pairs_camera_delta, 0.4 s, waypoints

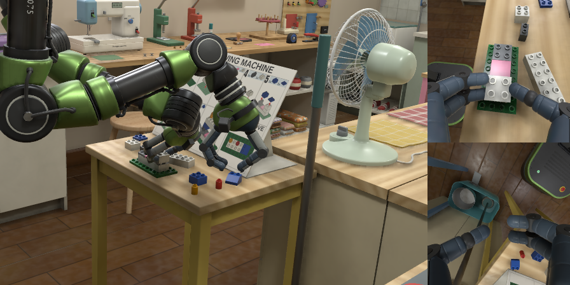R 36 55 1159, -7 95 32, -97 -14 21, 22, tips 0 -20 130, 12 19 130, -12 19 130. L -138 34 1461, -54 51 67, 73 -10 67, 25, tips 0 21 129, 12 -21 130, -12 -21 130. Base. Camera 1323, 6 -95 -32

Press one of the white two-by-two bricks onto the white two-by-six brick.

R: position x=+0 y=+0 z=+0 rotation rx=+0.0 ry=-0.2 rz=+0.0 thumb thumb_x=+0 thumb_y=+0 thumb_z=+0 index index_x=+0 index_y=+0 index_z=+0 middle middle_x=+0 middle_y=+0 middle_z=+0 | L: position x=+0 y=+6 z=+2 rotation rx=+0.0 ry=+0.0 rz=-0.1 grip=-16 thumb thumb_x=+0 thumb_y=-14 thumb_z=-7 index index_x=+0 index_y=+15 index_z=-10 middle middle_x=+0 middle_y=+12 middle_z=-6 | base forward=+0 left=+0 turn_left=+0.0
